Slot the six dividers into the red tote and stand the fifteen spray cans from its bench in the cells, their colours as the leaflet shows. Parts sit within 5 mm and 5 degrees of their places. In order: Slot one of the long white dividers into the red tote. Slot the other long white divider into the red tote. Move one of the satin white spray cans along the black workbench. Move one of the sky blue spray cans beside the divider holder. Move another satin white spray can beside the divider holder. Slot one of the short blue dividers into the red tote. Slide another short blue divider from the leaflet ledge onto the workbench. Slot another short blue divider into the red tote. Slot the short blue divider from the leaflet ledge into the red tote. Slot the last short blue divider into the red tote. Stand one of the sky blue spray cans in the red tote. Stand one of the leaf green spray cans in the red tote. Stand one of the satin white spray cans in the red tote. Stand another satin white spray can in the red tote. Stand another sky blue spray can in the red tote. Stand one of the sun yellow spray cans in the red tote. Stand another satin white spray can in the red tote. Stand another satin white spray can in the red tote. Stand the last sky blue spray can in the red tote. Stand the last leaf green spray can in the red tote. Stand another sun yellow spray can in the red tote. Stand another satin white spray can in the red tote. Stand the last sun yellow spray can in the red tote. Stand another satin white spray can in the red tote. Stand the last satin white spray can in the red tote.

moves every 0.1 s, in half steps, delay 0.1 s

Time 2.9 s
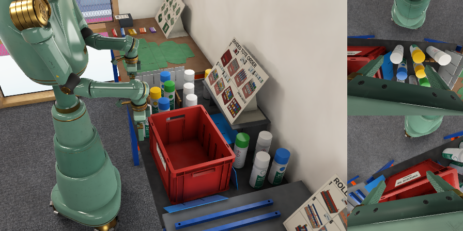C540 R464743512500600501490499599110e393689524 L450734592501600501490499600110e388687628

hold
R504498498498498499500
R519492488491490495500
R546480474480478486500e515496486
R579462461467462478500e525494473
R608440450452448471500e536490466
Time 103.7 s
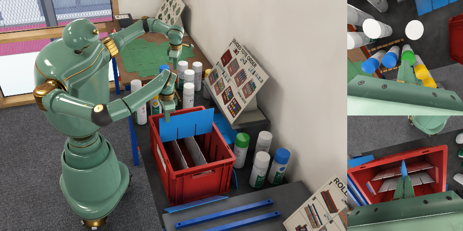C540 R493740522500600500470500596002e431705489 L504745644501600500474500403000e461703701

R500522500
R499524502
R497524501
R498526499
R498528499
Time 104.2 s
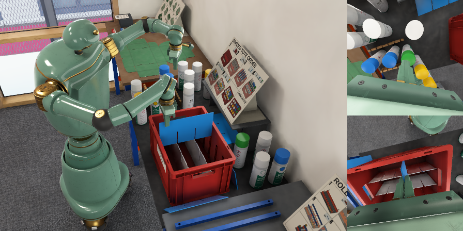C540 R493745522500600499470500596002e431709489 L504745644501600500474500403000e461703701

R498532499
R500546500
R499566502
R497578501
R497584501e491566504
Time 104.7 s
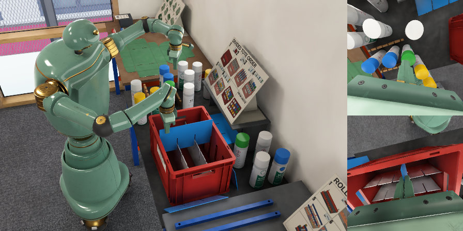C540 R493760522500600499470501595002e430721488 L505745644501600500474500403000e461703701

R499584502501500498500
R499582502
R499564502
R497544501
R499528502
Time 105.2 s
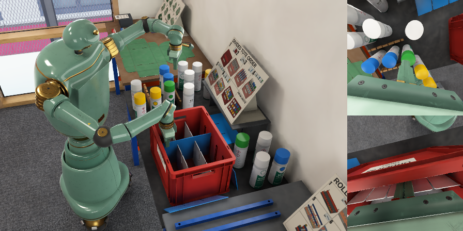C540 R493779522500600499470501595002e428733490 L505745644501600500474500403000e461703701

R499520502
hold
hold
R500498500
hold
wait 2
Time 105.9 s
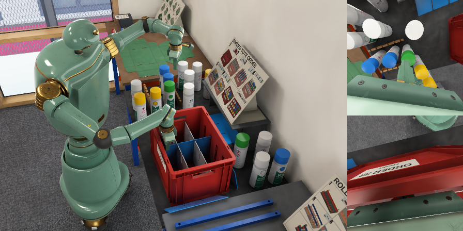C540 R493783522500600500470500595002e427735490 L504745644501600500474500403000e461703701

R499500502500500500514
hold
hold
R498498499
R498496499 L498500499500500500510
R500478500 L502500497503506499507
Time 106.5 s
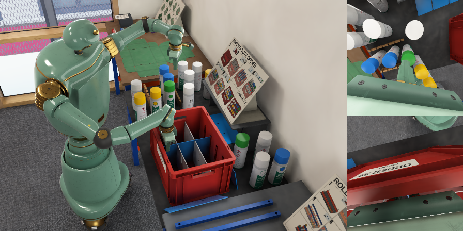C540 R493784522500600500470500595016e427735490 L504745644501600500474500403000e461703701

R499454502 L509502493507516500500
R497428501501498498500 L515502490509526501505
R496408500 L517504487512532500509
R486404489 L518502485512534500500
R470412475 L521502484512534500506
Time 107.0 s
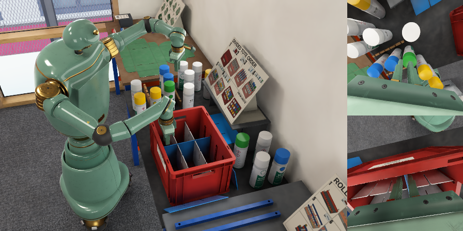C540 R492766522501600500469500595016e428723486 L508746642501600507455507411013e466700695

R449436453 L521504484512536500500
R433462437 L519504483512536500505
R423480429e435492429 L519502483513534498500
R419486429e429496432 L521502484513534498505
R419488429500500504500e424494436 L523504485512536500500
